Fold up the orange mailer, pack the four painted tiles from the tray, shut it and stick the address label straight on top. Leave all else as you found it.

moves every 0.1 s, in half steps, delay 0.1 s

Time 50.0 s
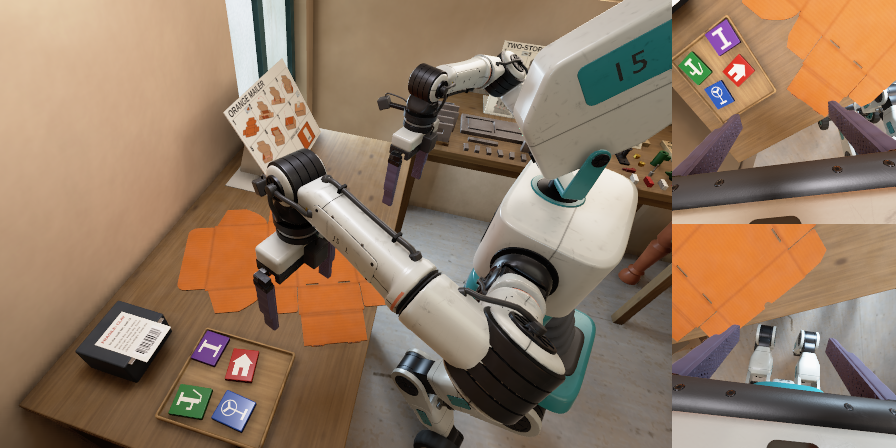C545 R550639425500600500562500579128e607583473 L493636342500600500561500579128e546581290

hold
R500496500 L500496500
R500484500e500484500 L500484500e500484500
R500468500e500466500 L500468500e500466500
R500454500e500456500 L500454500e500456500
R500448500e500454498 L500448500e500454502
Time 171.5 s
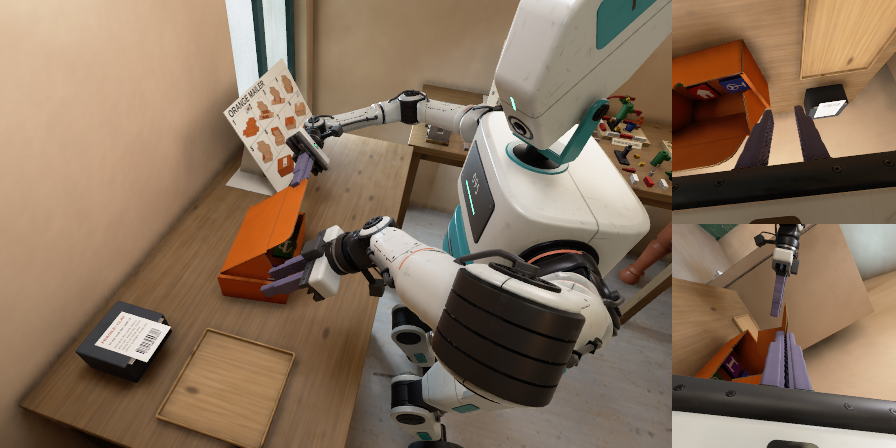C545 R485637421488500401436423508002e565624505 L476646355429569517473495404032e536558286

L472518491480550484540e518496484
L476518503484544488540e496508498
L476520507484542488540e484514502
L476518507484540488526e476532497
L478520514482544486500e464558491
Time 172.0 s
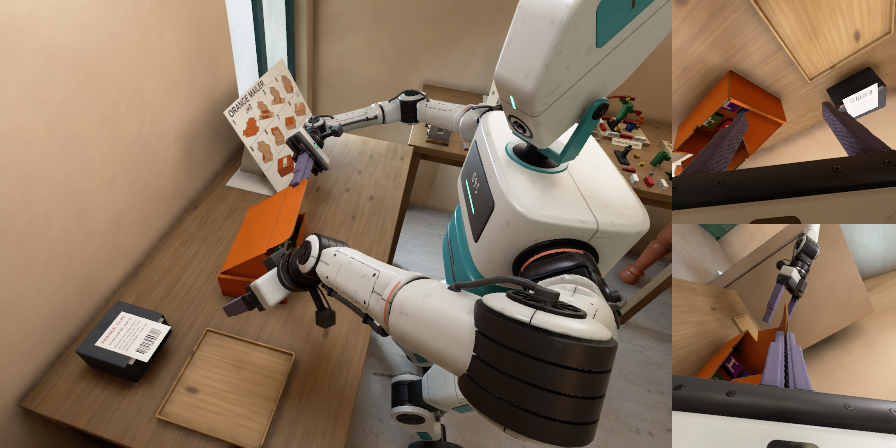C545 R485637421488500401436423508002e565624505 L467652354453582531430486430117e538561280

L483524522480550484500e452574497
L485524528480554484500e446576513
L485524532478560483500e441566541
L489526542472570481500
L493524550472572481500
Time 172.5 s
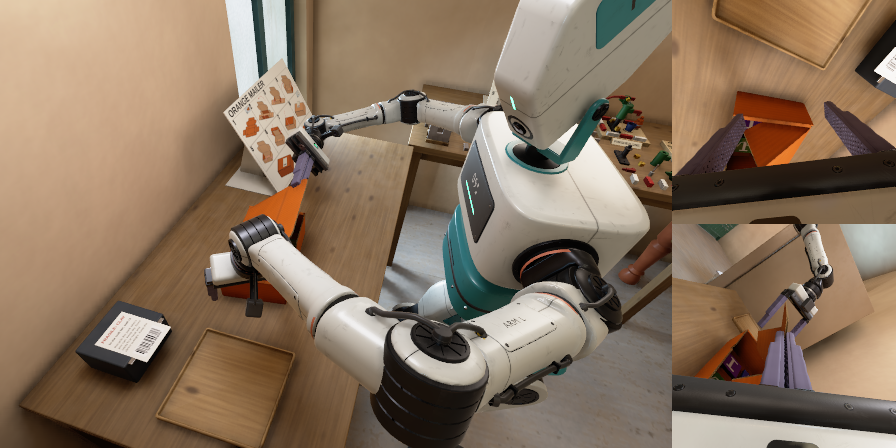C545 R485637421488500401436423508002e565624505 L463658361482594530404490473117e526576284

L497518542478558483500
L499516528486538490500
L498524516494516496500
R504508500502500512500 L498534508498504500500
R516528498507500552500 L498542502
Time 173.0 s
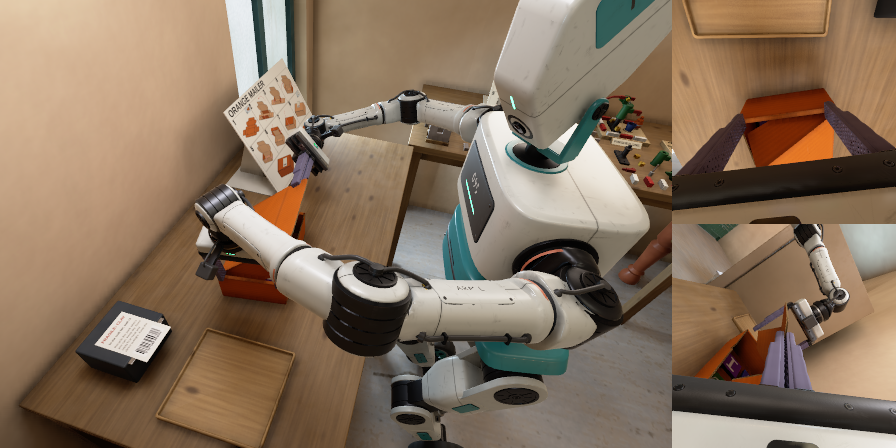C545 R485637421488500401438422508002e565624505 L463664370503598519401501512117e515585306

R526548497510500590500 L500542498
R524558497512500608500e522536498 L500536496
R516560498513500612500
R504554500515500612500
R494544500514500608500
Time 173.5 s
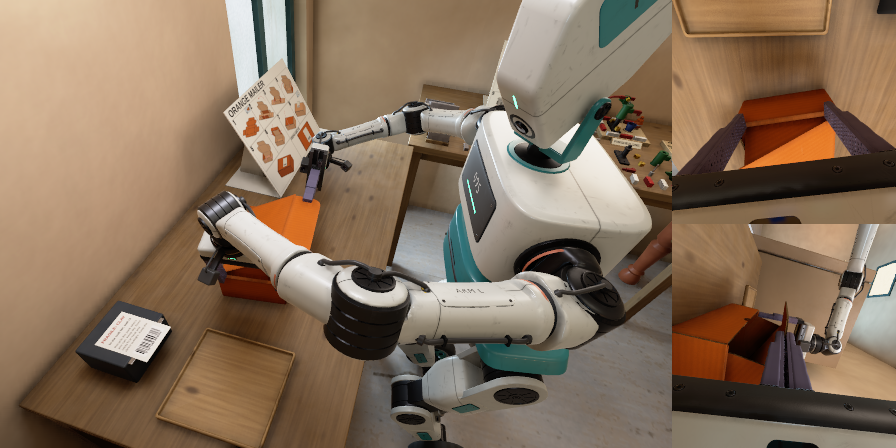C545 R491651420488500401521402498002e570632504 L463666371502598521401500513116e514587306

R482528502512500600500
R476514503510500588500
R470496503510500570500
R472484503505500542500
R482476502500500496500
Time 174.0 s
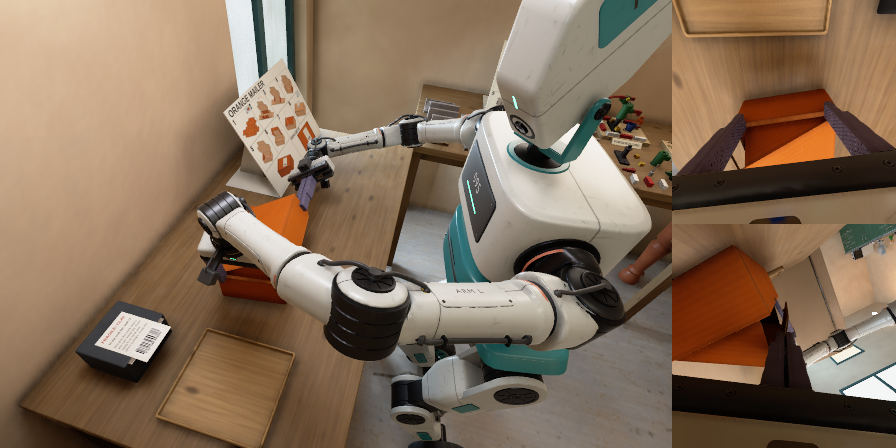C545 R486654421488500401585448490002e568640498 L463666371502598521401500513116e514587306

R492470502495500456500e494472514
R494468500493500442500
R492466500493500434500
R490460502490500420500
R486454502488500410500
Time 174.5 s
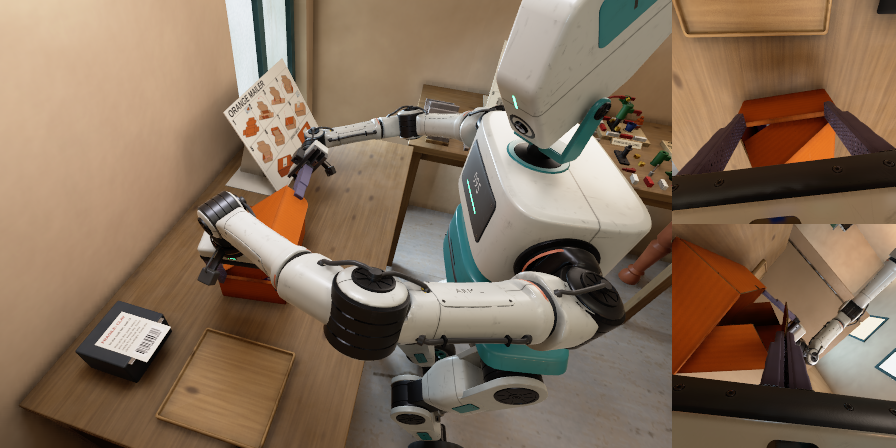C545 R484644421488500401544410494002e565632501 L463666371502598521401500513116e514587306

R480454502488500408500
R480460502490500420526
R486480502495500456500
R494494500498500488500
hold
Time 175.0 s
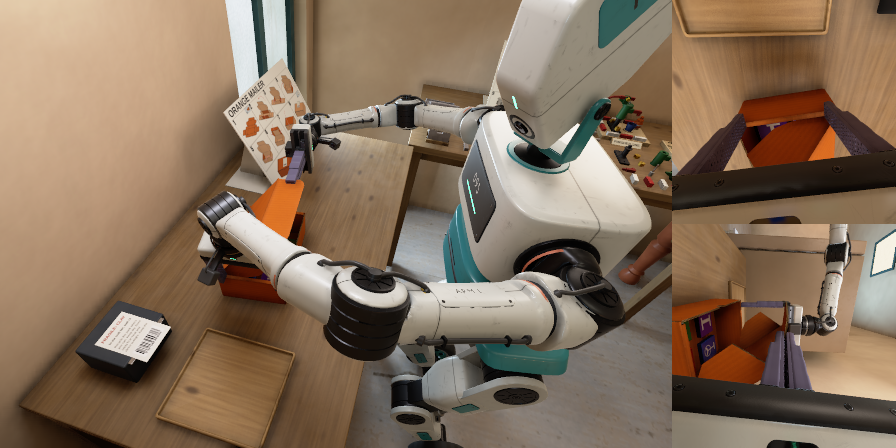C545 R481636422488500401490401501002e562627502 L463666371502598521401500513116e514587306

hold
hold
R496506514500500498500
R501504550500500494500
R507488566504502498472
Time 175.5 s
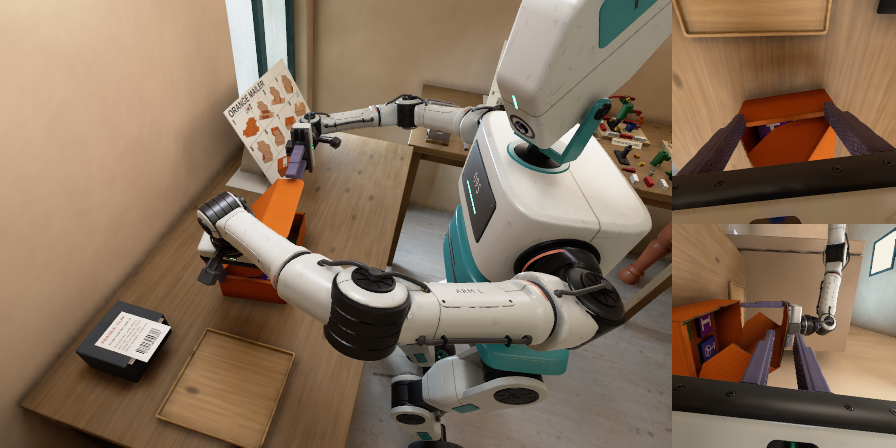C545 R482635424488500401489401501028e562626502 L463666371502598521401500513116e514587306

R513452532520504516500
R516428482537506531500
R509438438543506537500e517436524
R498464412543506537500
R486488400541508537500
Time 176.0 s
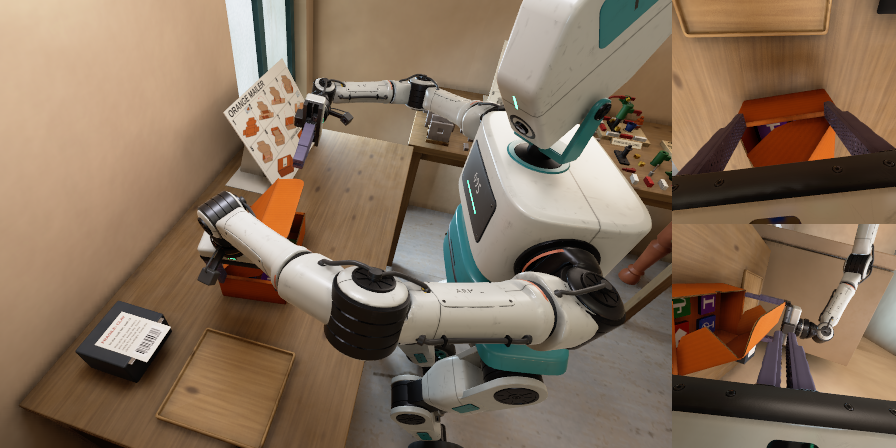C545 R485621419479527406514406469000e568612509 L463666371502598521401500513116e514587306

R476504401541508537500
R464520405541508537500
R458528417539508535500
R463526441529506527500
R471520467516504516500
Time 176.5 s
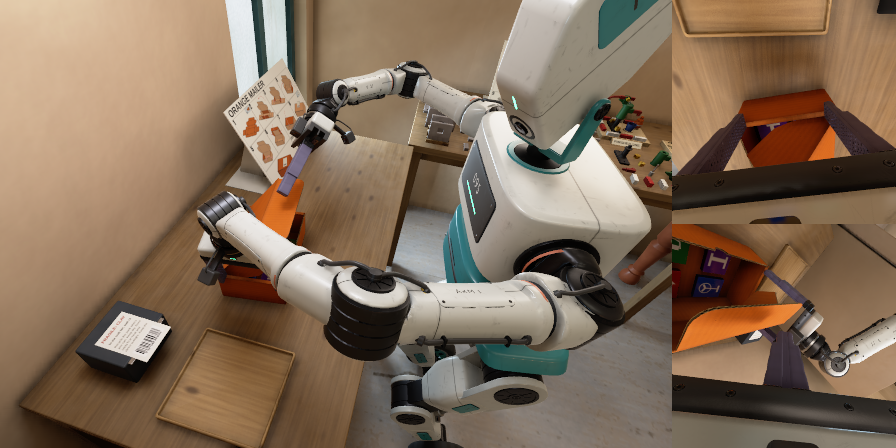C545 R478624396462548421538430439000e558603503 L463666371502598521401500513116e514587306

R484514488508502506500
hold
hold
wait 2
R492506500
R490508500
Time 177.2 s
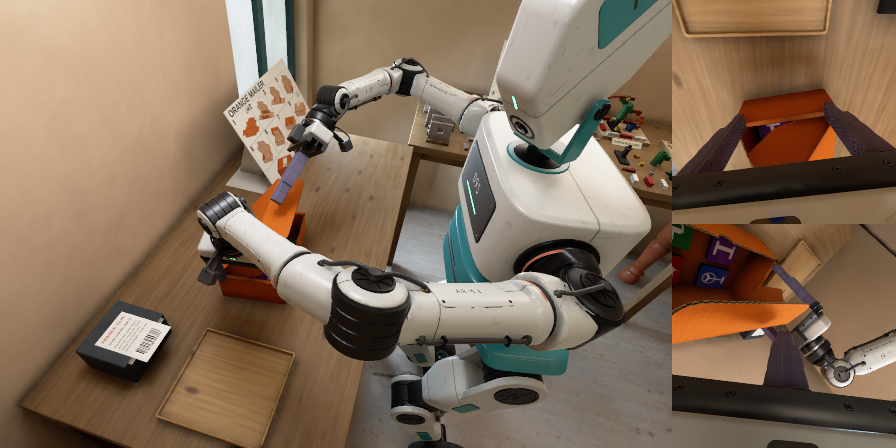C545 R476626394458550424540435435000e554600501 L463666371502598521401500513116e514587306

hold
hold
R496508496
R491524476
R491540458500498500500
